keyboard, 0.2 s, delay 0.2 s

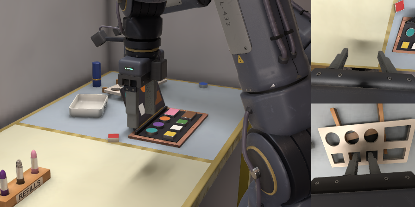R -35 425 1336, 0 100 0, 53 0 85, 22. L -21 342 874, 0 100 0, 39 0 92, 70. Camera 1259, 1 34 94, 100 -2 0

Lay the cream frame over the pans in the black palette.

R> d1 f1 x14
